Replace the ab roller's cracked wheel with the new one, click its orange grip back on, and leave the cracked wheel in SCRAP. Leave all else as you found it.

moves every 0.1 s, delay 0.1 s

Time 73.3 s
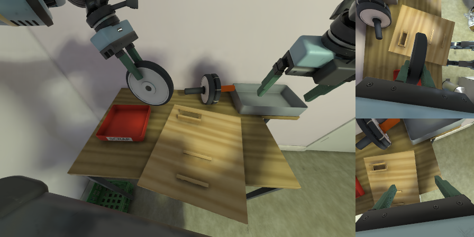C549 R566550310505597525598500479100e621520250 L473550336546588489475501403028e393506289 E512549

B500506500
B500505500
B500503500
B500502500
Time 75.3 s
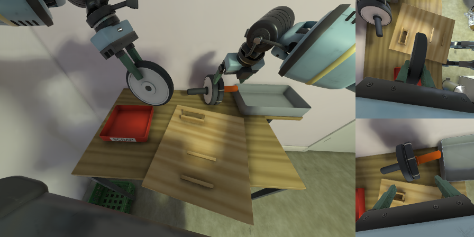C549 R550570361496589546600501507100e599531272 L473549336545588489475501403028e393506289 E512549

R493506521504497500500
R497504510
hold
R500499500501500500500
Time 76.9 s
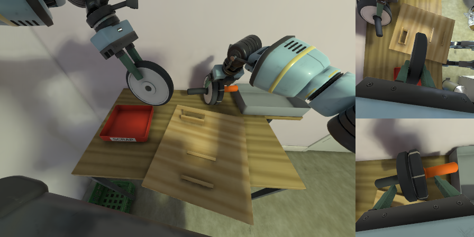C549 R547585375494587549599501511091e586540279 L473549336546588489475501403028e393506289 E512549

R499505503500500500460
R499502501500500500460
R501501500500500500460
R501501499500500500460
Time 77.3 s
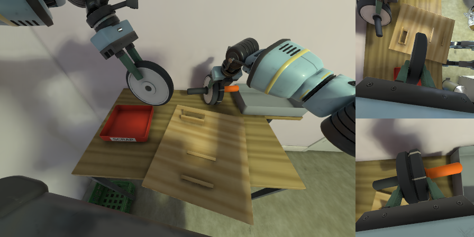C549 R547586376494587550599501511057e584542280 L473549336546588489475501403028e393506290 E512549

R501501500500500500460
hold
hold
R500501500
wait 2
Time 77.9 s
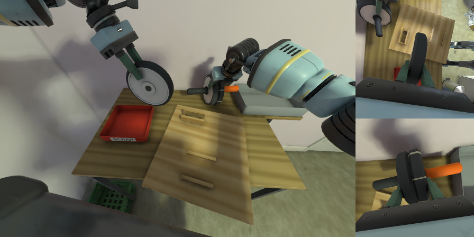C549 R547586376494587550599501511057e584542280 L473549336546588489475501403028e393506290 E512549

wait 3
R500492499499500500500
R500484497498501500500
R498474490497502501500
R497471478495504501500
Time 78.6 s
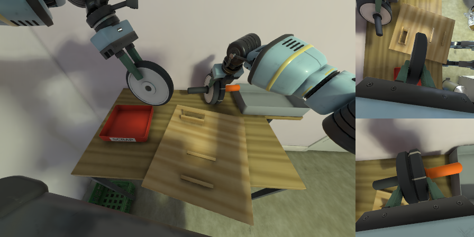C549 R547583375495588547600501510057e583540279 L473550336545588489475501403028e392506289 E512549

R497472465490506501500
R496474455487508502500
R492478449486509502500
R488483446485508502500
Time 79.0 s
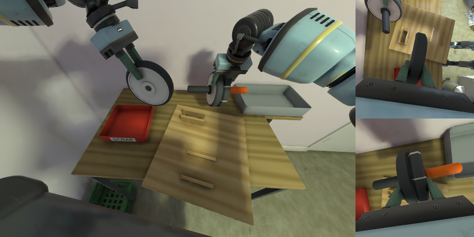C549 R545573359497595531600504499057e588533278 L473550336546588489475501403028e392506289 E512549

R483488446486507502500
R481493446487507501500
R480496446488507501500
R479497446488507502500 L501500500
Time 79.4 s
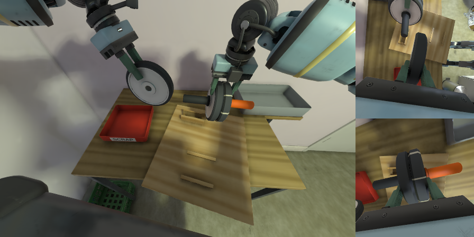C549 R538569335497599510599504487057e592530275 L473550336546588489475501403028e393506289 E512549

R478498445487507502500 L507503502e505505506
R478499445487507501500e503498498 L515507505500501500500e510510512
R479502447488507501500 L526512509e519515519
R479505448490506501500 L535516512500501499500e528514522
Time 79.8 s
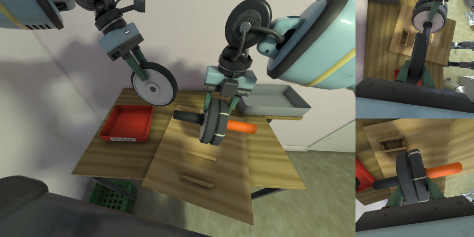C549 R529570312496600492597502476057e594530274 L477552338545588489474501403028e395509292 E512549

R480510451492504501500 L541520514500502499500
R481513457494503501500 L544520515
R485512468496502501500 L544520515500501500500
R491508479497501501500 L543521514500502500500
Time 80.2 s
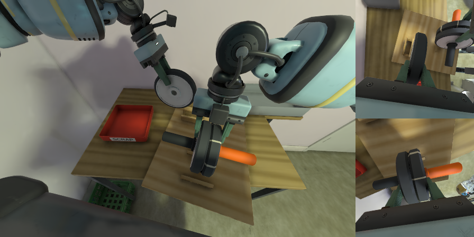C549 R520575292494598482595500470057e595533274 L495560344545588487472501404028e409514301 E512549

R495504490 L539523509
R498500497 L534524504
L524520500500500499500e521507505
L514514498
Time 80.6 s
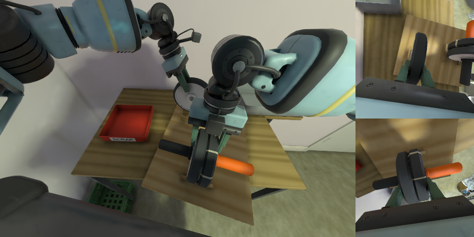C549 R519577288493598480595500470057e595535275 L513571347545588486470500405028e428520307 E512549

L506506498
hold
hold
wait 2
L500500500
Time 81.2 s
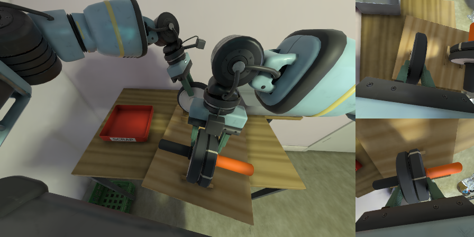C549 R519577288493598480595500470057e595535275 L514573347546588486470501405028e429521307 E512549

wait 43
R501502498500500499500 L499505501
R502506497500499499500 L498510502500500501500
R502506498499499499500 L499514501
R501504499 L500515500
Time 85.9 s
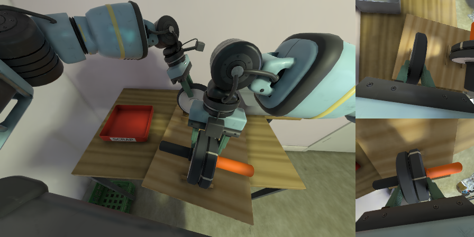C549 R519579288495598480595499470057e595535275 L514575347545588486470500405028e429522307 E512549

R500504499 L500514500
R500504499e502499499 L500511500
R500504499 L500510499
R500503500 L500507499
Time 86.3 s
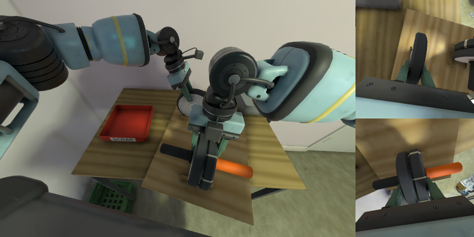C549 R519582287495598479596499470057e595536275 L514582348545588486470500405028e430525308 E512549

L499503500
hold
hold
L500501500
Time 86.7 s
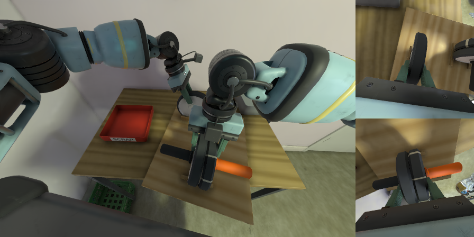C549 R519582288495598479596499470057e595537275 L514583348545588486470500405028e429526309 E512549

hold
hold
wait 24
R500501500500500500533 L500502500501500500540
L500502500501500500540
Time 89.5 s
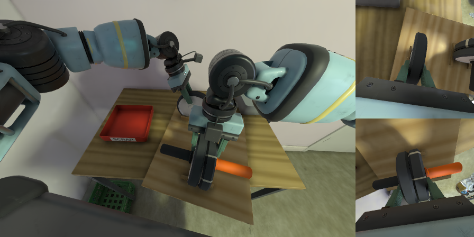C549 R519582288495598479596499470057e595537275 L514583348545588486470500405028e429526309 E512549

L500500501500500500534
hold
hold
hold
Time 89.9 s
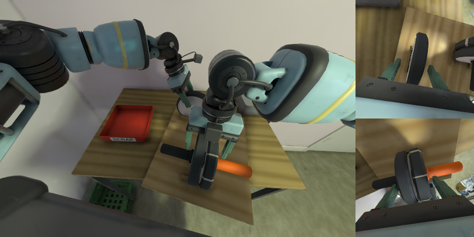C549 R519582288495598479596499470090e595537275 L514584348545588487470501405071e429526308 E512549

hold
hold
R500496501 L499497500
R501488502 L495490501
R503478504500501500480 L489480501
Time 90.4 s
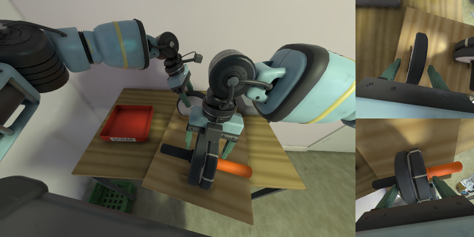C549 R519582288495598479596499470090e595536275 L514583348545588487470501405071e429526308 E512549

R506469505499504501500 L483470500
R510469503498508503500 L478469491
R516482498498512505500 L476478474499500499500e464482488
R520494495498515505500 L477487461499500498500
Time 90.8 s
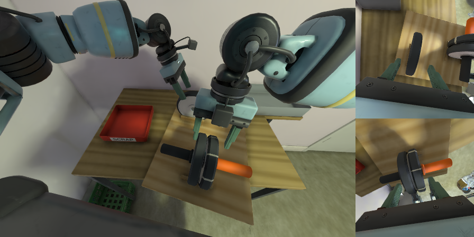C549 R522570289492597478593500464070e597532273 L507572346545588487470501405071e422520306 E512549

R520498493497517506500e531504480 L478494455
R520498494497517506500e530502478 L481499453499501498500
R520499494496517506500 L484505452
R520499494496517506500 L487512453499500498500
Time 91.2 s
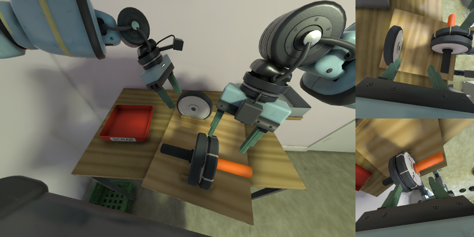C549 R531568287478595479582506443070e610533265 L497569328548587486470501405071e404515300 E512549

R520499494497517506500 L490517454499500498500
R518500494497517506500 L492520455499500498500e480512492
R515502494497517506500 L494520458
R512504495497517505500 L496517465499500499500
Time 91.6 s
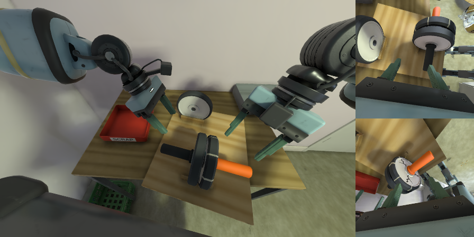C549 R539568284464591482563510423070e622536253 L493575307550585486470502405071e392517294 E512549

R510505495497516506500 L497512475499501499500
R508506496497516506500 L498508486
R505508496497517506500 L499504494
R503509496497517506500e513503476
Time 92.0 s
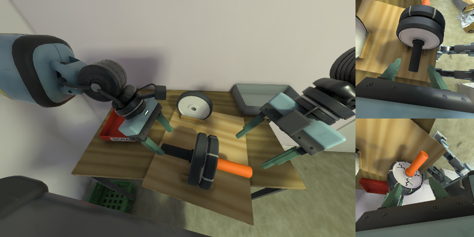C549 R543570282452587488541510409070e630540243 L491581296551584485470501405071e389520293 E512549

R502509496497517506500e512502476
R502509496497517506500e510507478
R502510496497517506500e510508477
R503510496497517506500e509505476
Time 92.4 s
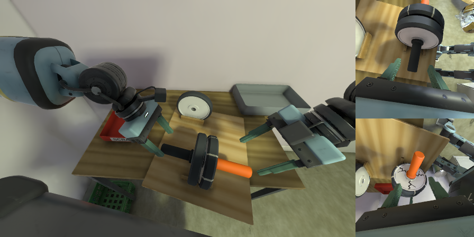C549 R544574280443582498515508401070e635542233 L491582295551584484470501405071e389520293 E512549

R503510496497516506500
R502510496497516506500
R502510497497517506500
R503509497498515505500
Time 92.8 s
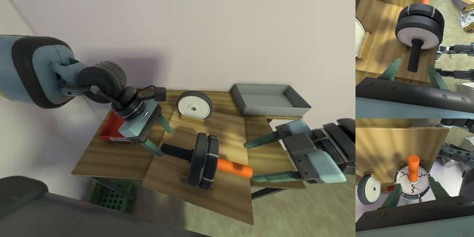C549 R545578278436577510489504401070e638544222 L491581295551584484470501405071e389520293 E512549

R502507497498511504500
R501504498499507502500
R500502500499503501500
hold
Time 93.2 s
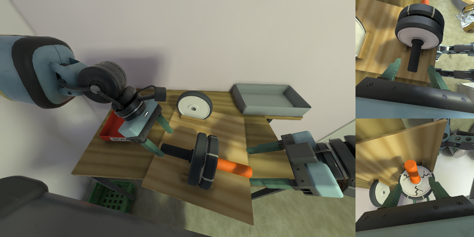C549 R546581277435573519471500404070e640545215 L491581295551584484470501405071e389520293 E512549

R500500500500500500500
hold
hold
R496505502 L504506499
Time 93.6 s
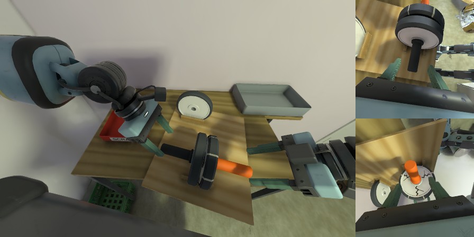C549 R546581277435573520470499404070e640545215 L491581295551584484470501405071e389520293 E512549

R491511504 L509513498500499499500
R486518505 L513520497
R483522506500499500500 L515524495
R484519506 L514521496e517502511
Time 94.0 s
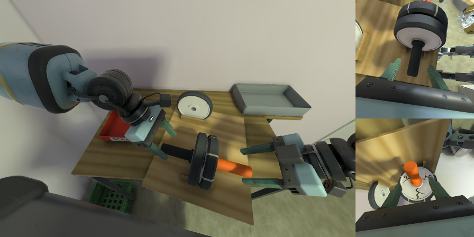C549 R543586279435573520471499404070e639548219 L494586294552584485470501404071e392521296 E512549

R488514504500500500460 L510516497500500499460e513500507
R491510502500500500460e496503510 L507512498500500499460e509502505
R492508502500500500460e497501508 L506509498500500500460e507504504
R495505502500500500460 L504505499500500500460e505502503
